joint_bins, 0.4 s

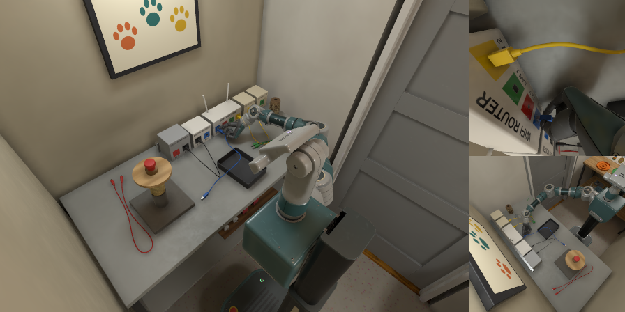R joints 69 61 -78 67 -57 49 -46, 689 -328 47, 77 62 -11, -20 7 -98, 0, tips 14 37 123, 16 58 125, 7 45 63, -10 43 56, -22 42 51. Torso joints 612. Base. Camera -103 376 961, 48 -49 -73, -70 -71 2

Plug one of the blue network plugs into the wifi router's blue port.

128 131 126 136 123 119 139 0 128 128 128 128 128 128 128 128 128 128 128 128 128 128 128 128 128 128 128
